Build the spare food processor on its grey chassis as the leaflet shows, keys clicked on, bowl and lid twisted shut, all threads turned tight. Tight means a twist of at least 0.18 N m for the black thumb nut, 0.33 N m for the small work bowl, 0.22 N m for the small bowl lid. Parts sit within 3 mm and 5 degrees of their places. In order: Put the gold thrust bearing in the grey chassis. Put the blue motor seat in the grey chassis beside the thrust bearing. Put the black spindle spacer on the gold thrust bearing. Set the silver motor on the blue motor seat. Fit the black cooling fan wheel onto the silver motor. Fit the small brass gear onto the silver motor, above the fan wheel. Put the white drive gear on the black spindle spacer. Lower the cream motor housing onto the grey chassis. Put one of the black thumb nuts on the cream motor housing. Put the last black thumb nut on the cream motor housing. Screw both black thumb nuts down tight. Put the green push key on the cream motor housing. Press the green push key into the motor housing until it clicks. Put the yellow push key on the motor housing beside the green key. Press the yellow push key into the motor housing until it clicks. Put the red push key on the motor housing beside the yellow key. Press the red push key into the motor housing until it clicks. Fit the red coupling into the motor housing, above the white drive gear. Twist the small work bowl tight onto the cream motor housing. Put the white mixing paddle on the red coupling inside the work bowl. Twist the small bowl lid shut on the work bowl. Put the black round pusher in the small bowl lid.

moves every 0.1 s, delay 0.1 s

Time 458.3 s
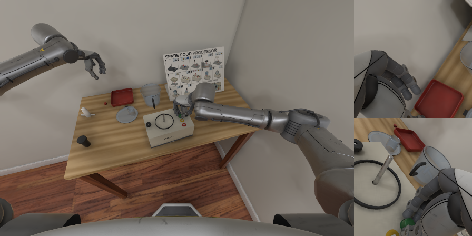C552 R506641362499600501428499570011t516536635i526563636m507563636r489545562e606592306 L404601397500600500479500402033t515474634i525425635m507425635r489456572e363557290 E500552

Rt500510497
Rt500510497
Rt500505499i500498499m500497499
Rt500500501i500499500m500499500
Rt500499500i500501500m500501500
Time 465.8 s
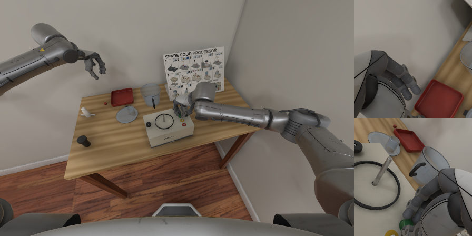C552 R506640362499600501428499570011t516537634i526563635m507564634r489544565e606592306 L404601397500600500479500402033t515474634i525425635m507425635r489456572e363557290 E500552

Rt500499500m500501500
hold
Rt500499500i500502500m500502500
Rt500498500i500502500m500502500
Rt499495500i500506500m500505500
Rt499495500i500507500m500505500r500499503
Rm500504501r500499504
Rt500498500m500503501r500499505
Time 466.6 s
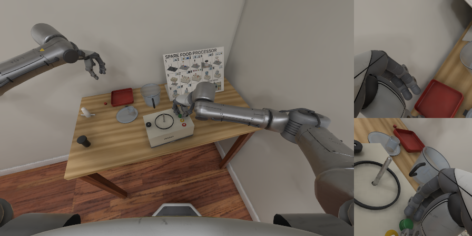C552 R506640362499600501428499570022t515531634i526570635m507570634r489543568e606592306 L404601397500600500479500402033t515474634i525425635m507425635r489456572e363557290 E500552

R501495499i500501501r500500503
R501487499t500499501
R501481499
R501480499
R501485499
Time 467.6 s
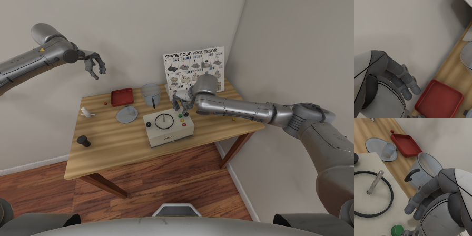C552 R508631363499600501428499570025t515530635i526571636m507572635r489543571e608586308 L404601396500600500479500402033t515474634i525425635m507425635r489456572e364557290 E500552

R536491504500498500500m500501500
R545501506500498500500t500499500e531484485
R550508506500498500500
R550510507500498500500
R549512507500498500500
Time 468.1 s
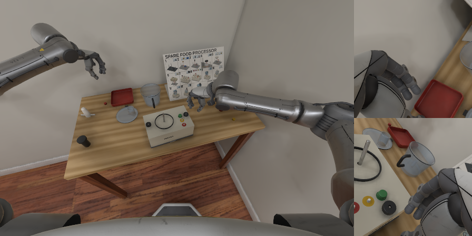C552 R531631366499600501426499567027t515529635i526572636m507573635r489543571e624578299 L404600397500600500479500402033t515474634i525425635m507425635r489456572e363557290 E500552

R548513506500498500500
R548514506500498500500
R548514506500498500500
R549513506500498500500
R549513506500498500500
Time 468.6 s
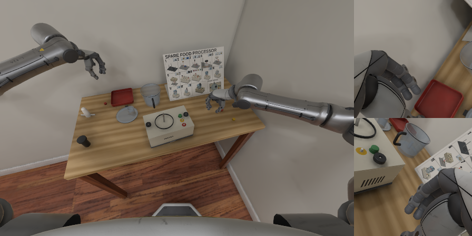C552 R557639370499600501423498564028t515529635i526572636m507573635r489543571e635572289 L404600397500600500479500402033t515474634i525425635m507425635r489456572e363557290 E500552

R548513506500498500500
R547513506500498499500
R548513506
R547513506500498500500
R547514506
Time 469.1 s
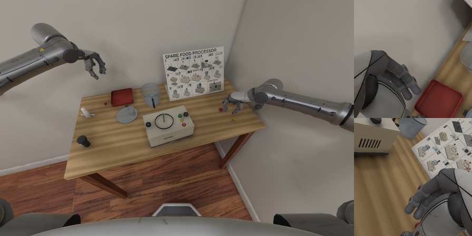C552 R583646373499600501421498561028t515529635i526572636m507573635r489543571e640569283 L404600397500600500479500402033t515474634i525425635m507425635r489456572e363557290 E500552

R545514506500498499500
R535513505500498499500
R524512503e495506505
R513507500
hold
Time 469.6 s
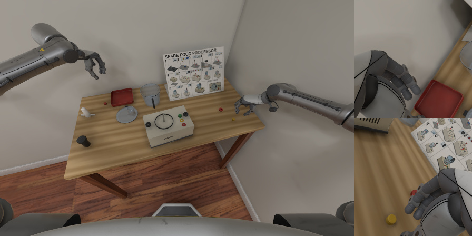C552 R599653376499600501419498559028t515529635i526572636m507573635r489543571e639571282 L404601397500600500479500402033t515474634i525425635m507425635r489456572e363557290 E500552

hold
hold
hold
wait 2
R499500499
hold
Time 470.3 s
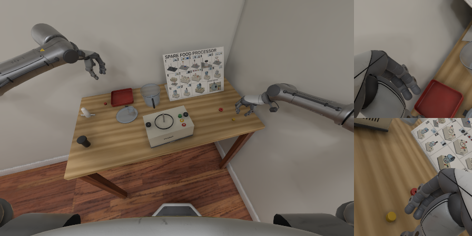C552 R599653376499600501419499559028t515529635i526572636m507573635r489543571e639571283 L404601397500600500479500402033t515474634i525425635m507425635r489456572e363557290 E500552

hold
hold
R491508499
R483518499
R480523499
R483521499500500500500
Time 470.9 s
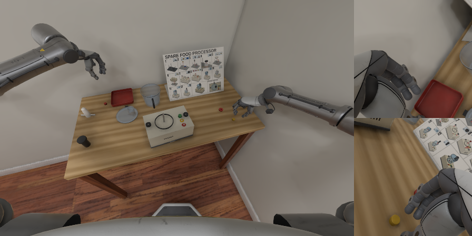C552 R595659376499600501419499559028t515529635i526572636m507573635r489543571e637576285 L404601397500600500479500402033t515474634i525425635m507425635r489456572e363557290 E500552

R490519498
R497516499
R500509499
hold
hold
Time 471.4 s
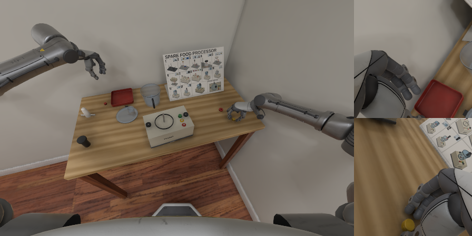C552 R591667376499600501419499559028t515529635i526572636m507573635r489543571e634580286 L404601397500600500479500402033t515474634i525425635m507425635r489456572e363557290 E500552

hold
Rt501505500i500495500m500496500
Rt501506500i500494500m500495500
Rt501506500i500494500m500495500
Rt501506500i500494500m500495500
R500500499t501506500i500494500m500495500
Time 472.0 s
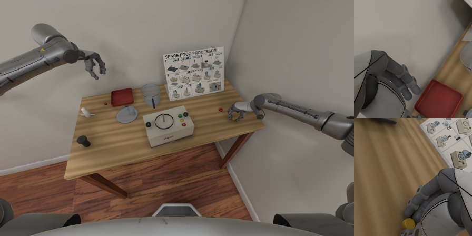C552 R591667376499600501419499559017t516533635i526565636m507567635r489543571e634580286 L404601397500600500479500402033t515474634i525425635m507425635r489456572e363557290 E500552

Rt501507500i500493500m500495500
Rt501503499i500498499m500495500
Rt501506498i499497499m500499499
Rt501511497i499495498m500497498r500500498
Rr500500497
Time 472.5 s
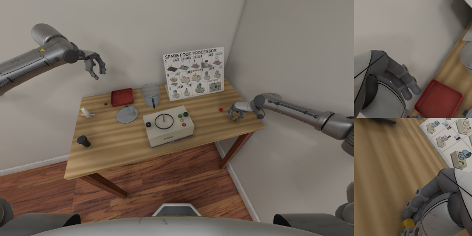C552 R591667376499600501419499559012t516535635i526562636m507564635r489543570e634580286 L404601397500600500479500402033t515474634i525425635m507425635r489456572e363557290 E500552

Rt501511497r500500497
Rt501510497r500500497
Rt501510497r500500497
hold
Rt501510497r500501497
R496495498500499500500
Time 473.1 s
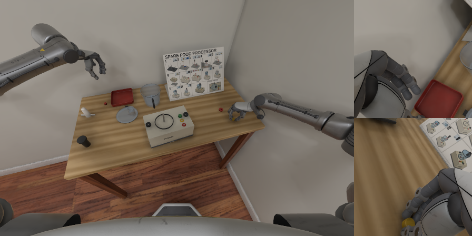C552 R591667376499600501419499559011t516536635i526562636m507564635r489543565e634580286 L404601397500600500479500402033t515474634i525425635m507425635r489456572e363557290 E500552

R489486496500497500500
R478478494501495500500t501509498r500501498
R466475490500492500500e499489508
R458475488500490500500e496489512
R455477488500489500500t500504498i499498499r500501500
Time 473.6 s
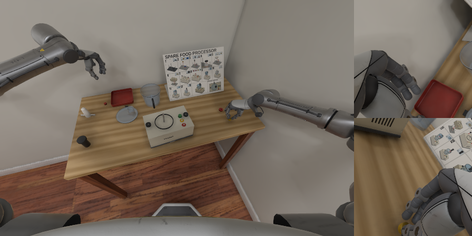C552 R580658373499600501414499551000t517543633i525558635m507561634r489545562e635574288 L403600397500600500479500402033t515474634i525425635m507425635r489456572e363557290 E500552

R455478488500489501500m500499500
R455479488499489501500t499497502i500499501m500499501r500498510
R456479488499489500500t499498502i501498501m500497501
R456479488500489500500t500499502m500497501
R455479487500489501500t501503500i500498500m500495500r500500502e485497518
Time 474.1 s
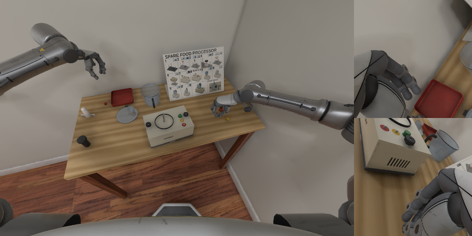C552 R556647367500600500405499532000t517542634i526556635m507559635r489543571e631572294 L404600397500600500479500402033t515474634i525425635m507425635r489456572e363557290 E500552

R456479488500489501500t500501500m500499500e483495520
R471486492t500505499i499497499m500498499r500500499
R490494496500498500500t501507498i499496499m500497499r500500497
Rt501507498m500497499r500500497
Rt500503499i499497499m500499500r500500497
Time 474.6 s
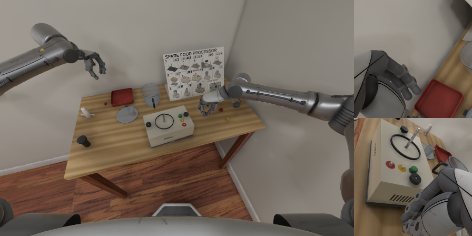C552 R541640364499600501402499521000t518545634i526555636m507555635r489544570e627571299 L404601397500600500479500402033t515474634i525425635m507425635r489456572e364557290 E500552

R504500500i499498499r500500498
R513502503t499498500i500505501m500505501r500500499
R525505507t498490500i501512500m500513500r500500502
R537508511t498485500i501514500m500517500r500500504
R545509513t498487500i500512499
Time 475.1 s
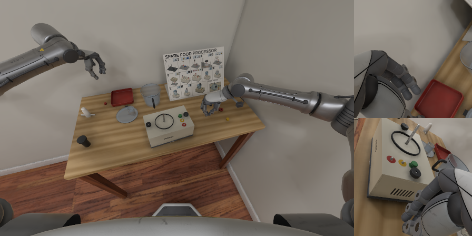C552 R548642366499600501402499521007t517539634i526562636m507563635r489543569e629571297 L404600397500600500479500402033t515474634i525425635m507425635r489456572e363557290 E500552

R548510514i500508500
R547510514
R547510514i500502500
R546510514e497504502
R546510514e495504504
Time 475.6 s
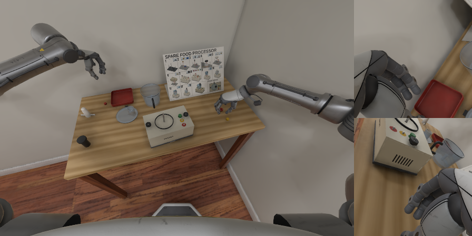C552 R573648374498600501402498521027t515529634i526573636m507573635r489544571e631573294 L404600397500600500479500402033t515474634i525425635m507425635r489456572e363557290 E500552

R543511513e492506507
R534512510
R523510506
R511506502
hold
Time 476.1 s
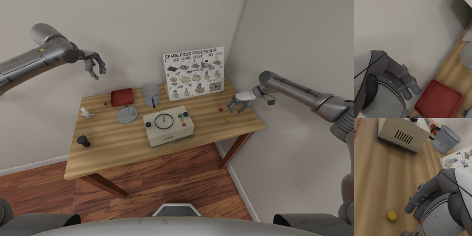C552 R591654380498600501402498521028t515529634i526573635m507573635r489544571e628575295 L404600396500600500479500402033t515474634i525425635m507425635r489456572e363557290 E500552

R499499499500500500500
hold
R500499499
R499500498
R492506496
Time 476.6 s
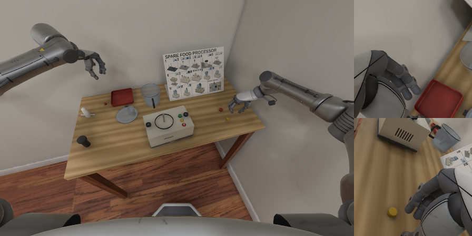C552 R591654380498600501402498521028t515529634i526573635m507573635r489544571e628576295 L404600396500600500479500402033t515474634i525425635m507425635r489456572e363557290 E500552

R485512493
R480516492
R481516492
R485516493
R491515495
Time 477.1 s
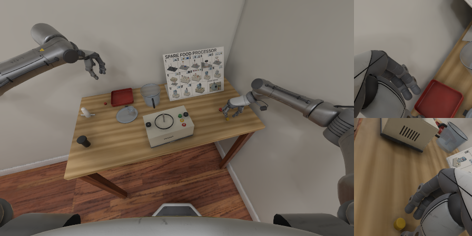C552 R583662377498600500402498521028t515529634i526573635m507573635r489544571e627581295 L404600396500600500479500402033t515474634i525425635m507425635r489456572e363557290 E500552

R496513498
R499511499
R500506499
R500502498
hold
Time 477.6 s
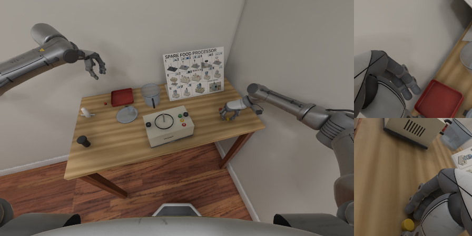C552 R581667377498600501402498521028t515529634i526573635m507573635r489544571e625584295 L404600397500600500479500402033t515474634i525425635m507425635r489456572e363557290 E500552

hold
R501501498t500502500i500498500m500498500
R501500498t501505500i500495500m500495500
Ri500495500
Ri500495500m500495500
Rt501505500i500495500m500495500
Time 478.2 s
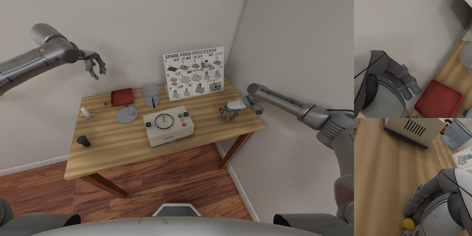C552 R582667376499600501402498521020t515531634i526568636m507568635r489544571e625583295 L404600397500600500479500402033t515474634i525425635m507425635r489456572e363557290 E500552

Ri500495500m500495500
Rt501505500i500494500m500495500
Rt501506500i500494500m500495500
Rt500503499i499498499m500500499
R499500499t501507498i499498499m500499499r500500499
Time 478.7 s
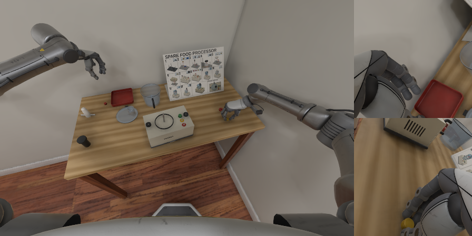C552 R582667377498600501402498521012t516533635i526562636m507562636r489544571e625583295 L404600397500600500479500402033t515474634i525425635m507425635r489456572e363557290 E500552

Rt501511496i499497498m500497498r500500497
R500499499t501511497i499496498
Rt501510497i499494498m500495498r500500497
Rt501509498r500500497
R500499498t501509498r500500497
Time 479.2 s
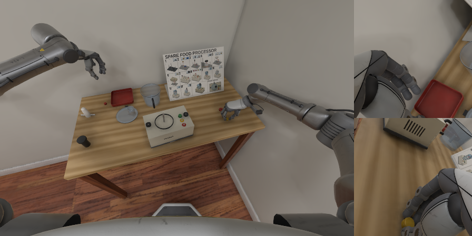C552 R581667376498600501402498521011t516535634i526563636m507563635r489544568e625583295 L404600397500600500479500402033t515474634i525425635m507425635r489456572e363557290 E500552

hold
Rt501510497r500501497
hold
hold
R500498499t501509498r500501497
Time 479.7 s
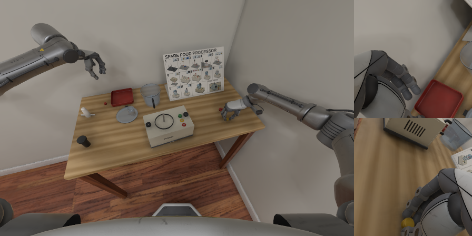C552 R581667376498600501402498521011t516535634i526562636m507562635r489545563e625583295 L404600397500600500479500402033t515474634i525425635m507425635r489456572e363557290 E500552

hold
R500497499
R500496499t501510497r500501499e498496504
R500494499
R500493499
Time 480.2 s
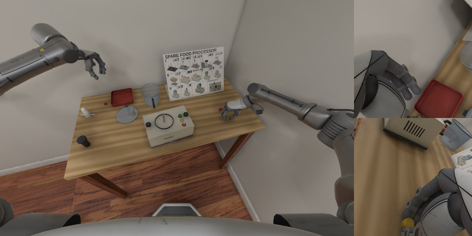C552 R581666376498600501402498521011t516535634i526562636m507562635r489546560e626582295 L404600396500600500479500402033t515474634i525425635m507425635r489456572e363557290 E500552

R500492499
R501492499
R501494499
hold
hold
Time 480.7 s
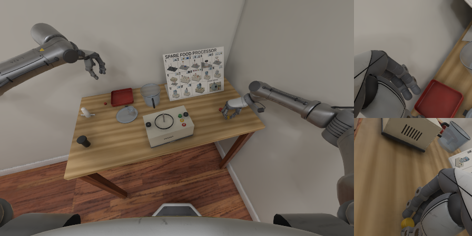C552 R582663376498600501402498521011t516535634i526562636m507562635r489546560e627580295 L404600397500600500479500402033t515474634i525425635m507425635r489456572e363557290 E500552

hold
R492490496
R483480493500498500500
R472475491500497499500
R462476488499496500500
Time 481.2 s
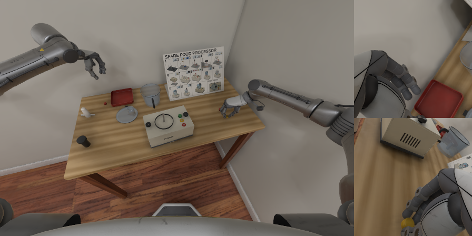C552 R575656374499600500402499518011t516535634i526562636m507562635r489546560e628577295 L404600396500600500479500402033t515474634i525425635m507425635r489456572e363557290 E500552

R456477487499495500500e495490509
R456478486500495500500e494491510
R456478487500495500500e491493512
R456479486499495501500e488495514
R455478486499495501500
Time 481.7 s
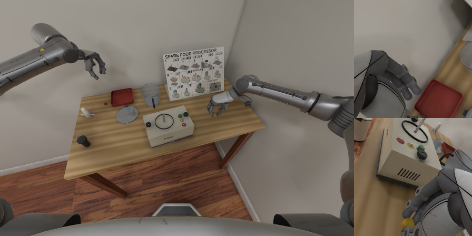C552 R551645368499600499400499509011t516535634i526562636m507562635r489546560e626572300 L404600397500600500479500402033t515474634i525425635m507425635r489456572e363557290 E500552

R456478486500495500500
R456479486500495500500
R456479486499495501500
R456481486499495501500
R456483486500495500500e476497519
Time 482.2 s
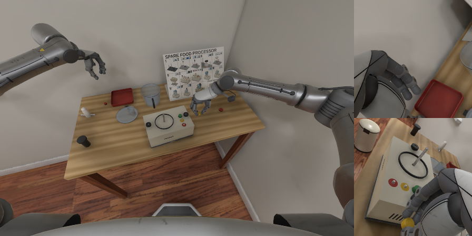C552 R527634361499600498400499500011t516535634i526562636m507562635r489546560e618570308 L404601397500600500479500402033t515474634i525425635m507425635r489456572e363557290 E500552

R456490486500495500500e474498519
R458498486500495500500
R472510490
R487518495500499501500
R497514497
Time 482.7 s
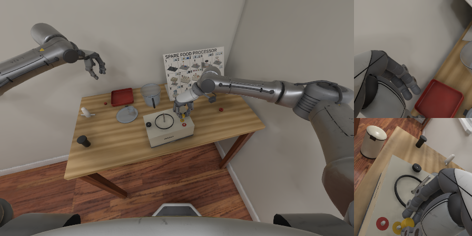C552 R509636356500600498400500493011t516535634i526562636m507562635r489546560e607572314 L404601396500600500479500402033t515474634i525425635m507425635r489456572e364557290 E500552

Rt501509498m499496499
hold
R501499499
hold
Rt501510497
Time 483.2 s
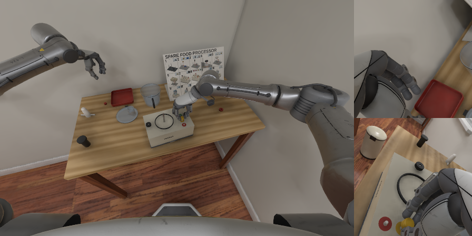C552 R509637356499600498400499493011t516535635i526562636m506562635r489546560e607573314 L404600396500600500479500402033t515474634i525425635m507425635r489456572e363557290 E500552

Rt501510497
Rt500510497
Rt500509497
Rt500509498m500496498
Rt500509498
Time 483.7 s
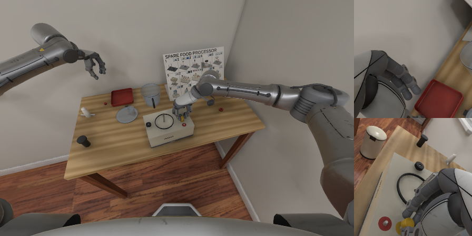C552 R509637356499600498400499493011t516535634i526562636m506562635r489546560e607573314 L404600396500600500479500402033t515474634i525425635m507425635r489456572e363557290 E500552

R502499498t500509498
Rt500510497
Rt500510497
Rt500510497
Rt500509497
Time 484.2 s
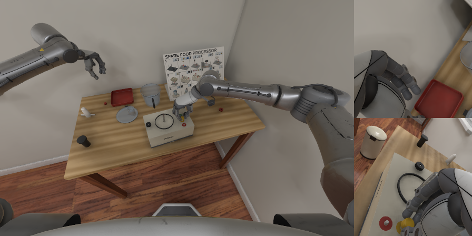C552 R509637356499600498400499494011t516535634i526562636m507562635r489546560e607573314 L404600396500600500479500402033t515474634i525425635m507425635r489456572e363557290 E500552

R501500499t500509497
R501502499t500509497
R501504499t500509498
R501505499t500509498
R501505499t500509498
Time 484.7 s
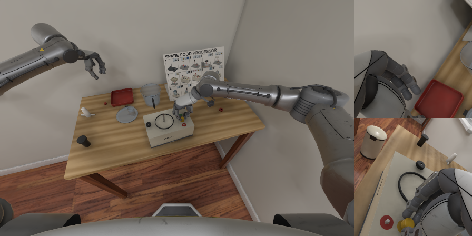C552 R509639356499600498400499494011t516535634i526562636m507562635r489546560e607574314 L404600396500600500479500402033t515474634i525425635m507425635r489456572e363557290 E500552

R501504499t500510498
R501503498t500510498
Rt500509497
Rt500509497
Rt500509497
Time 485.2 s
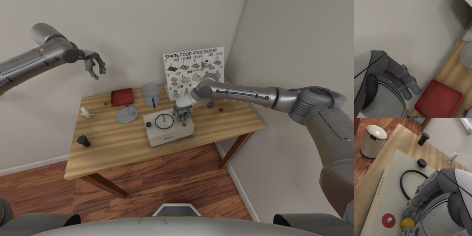C552 R509640356499600498400499494011t516535634i526562636m507562635r489546560e607575314 L404600396500600500479500402033t515474634i525425635m507425635r489456572e363557290 E500552

Rt500509497
Rt500505499i499497499m500498499
Rt500500501i500500501m500499500
Rt500499500i500501500m500501500
hold
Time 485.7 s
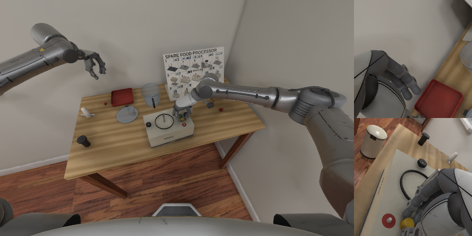C552 R509640356499600498400499494013t516534635i526563636m507563636r489546560e607575314 L404600396500600500479500402033t515474634i525425635m507425635r489456572e363557290 E500552

R501499499t500499499i500501499m500501499
Ri500501500m500501500
Rt499496500i500505500m500506500r500500501
Ri499507500m500507500r500498505
Rt500498500r500499506
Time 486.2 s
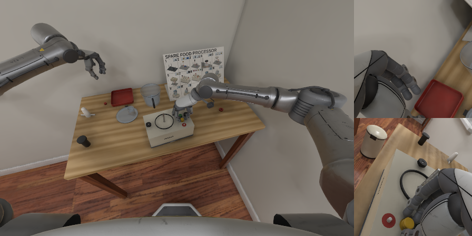C552 R509640356499600498400499494022t515530634i526568636m507568635r489546562e607575314 L404600396500600500479500402033t515474634i525425635m507425635r489456572e363557290 E500552

Rr500499506
Rr500499506
R501498499
R501497499i500499500r500499503
R501496499
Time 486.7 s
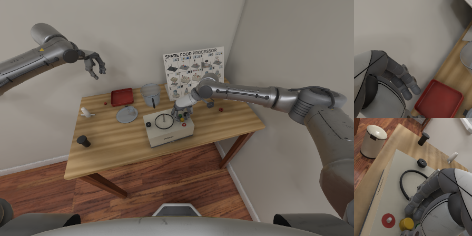C552 R509640356499600498400499493025t515530634i525571636m507571635r489544570e607575314 L404600396500600500479500402033t515474634i525425635m507425635r489456572e363557290 E500552

R501496499
R501497499
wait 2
Rt500503500i500496500m500497500
Rt501504500i500494500m500496500
Rt501504500i500494499m500496500
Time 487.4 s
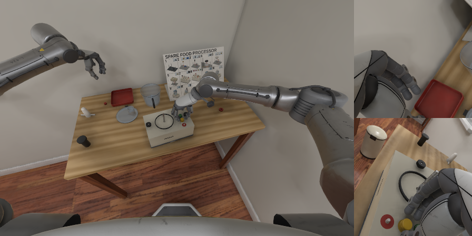C552 R509639356499600498400499493021t515531634i525568636m507569635r489543571e607575314 L404600396500600500479500402033t515474634i525425635m507425635r489456572e363557290 E500552

Rt501504500i500494499m500496500
Ri500495500m500496500
Rt501503500m500496500
Rt501503500m500495500
Rt501504500i500501500m500495500
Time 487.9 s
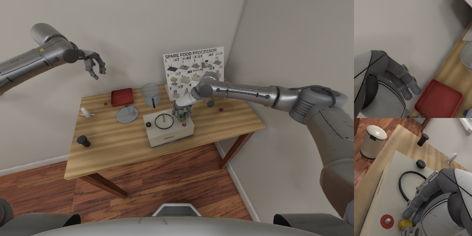C552 R509639356499600498400499494009t516536634i526561636m507563635r489543571e607575314 L404600396500600500479500402033t515474634i525425635m507425635r489456572e363557290 E500552

Rt500499500m500495500
Rm500495500
Rt500504499i500497499m500498499
Rt501510497i499494498m500497497r500500498
Rt501509498i499495499m500498498r500500497
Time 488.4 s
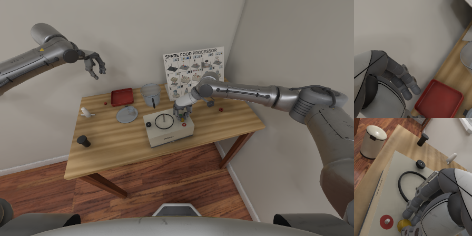C552 R509639356499600498400499493006t516537634i526561635m507559636r489543571e607575314 L404600396500600500479500402033t515474634i525425635m507425635r489456572e364557290 E500552

Rt500507498i499497499m500497498r500500497
R501500498t500506499m500496498r500501497
R501502498t500506499m500497499
R501503498t500505499
R501504498t500506498i499497499
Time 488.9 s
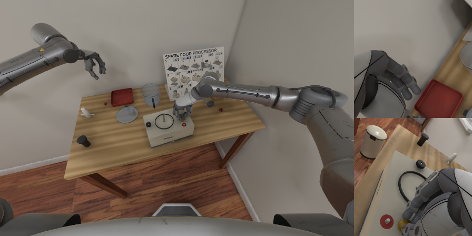C552 R509639356499600498400499494004t517540634i525560635m507560635r489544566e607575314 L404600396500600500479500402033t515474634i525425635m507425635r489456572e363557290 E500552

R501506498t500506498m500496498
R501507498t500506498
R502507498t500506498
hold
hold
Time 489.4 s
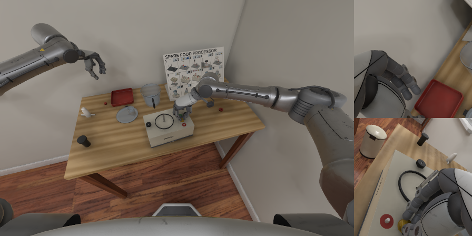C552 R509640357499600499400499494004t517540633i525560635m507559635r489544566e607575314 L404600397500600500479500402033t515474634i525425635m507425635r489456572e364557290 E500552

R502506498t500505499i500498499m500498499r500500501
R502505498t499499500i500502500m500503500r500499502
R502504497t499494500i500508500m500508500r500499504
Rt499492501i500509501m500510501r500499504
R501504498t498491502i500509501m500508501
R500501499t499494501i500504500
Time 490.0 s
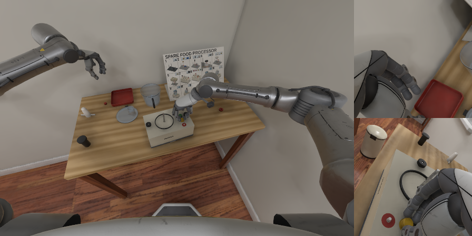C552 R509641356500600498400499494018t516534634i525568636m507568635r489543571e606576314 L404600397500600500479500402033t515474634i525425635m507425635r489456572e363557290 E500552

Rt500498500i500501500
Ri500499500
Rt500501500
Rt500501500
Rt500502500i500498500m500497500
Rt501505500i500494500m500494500
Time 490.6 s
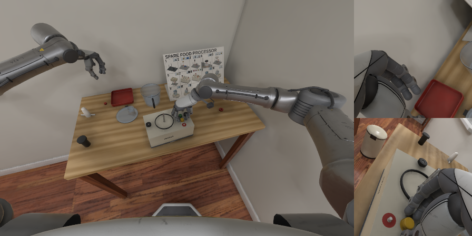C552 R509641356499600498400499494022t515531634i525570636m507570636r489543571e606576314 L404600396500600500479500402033t515474634i525425635m507425635r489456572e363557290 E500552

Rt501505500
Rt501505500i500494500m500494500
Rt500500499m500494500
Rt500502499i500498499m500499499
Rt501506498i499497498m500498498r500500499
